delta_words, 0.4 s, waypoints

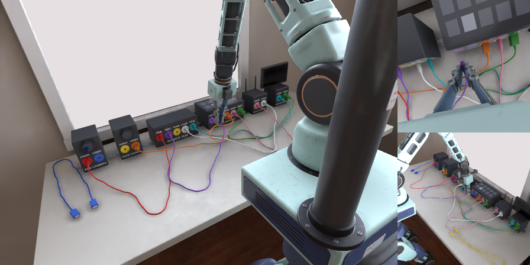R 42 447 881, -12 97 22, 89 0 45, 10. Base. Camera 1303, -5 50 87, 100 10 0

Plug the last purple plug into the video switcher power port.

R left 7 down 14 away 10 tipaway 0 close 10
